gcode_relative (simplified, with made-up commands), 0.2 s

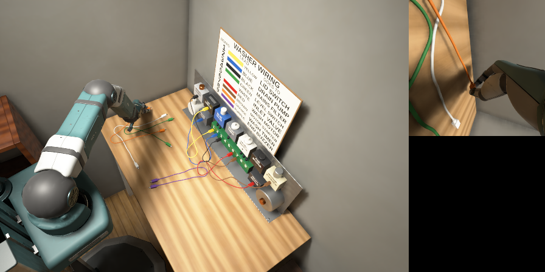R 606 444 36, 71 -7 -70, 10 99 0, 0, tips 16 42 124, 16 64 125, 7 44 63. Base. Camera 110 -425 1134, 44 40 -80, 73 -68 7

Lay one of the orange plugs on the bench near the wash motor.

G91 G1 X0.0 Y0.0 Z0.0 A0.0 B0.0 C0.0 S0.4
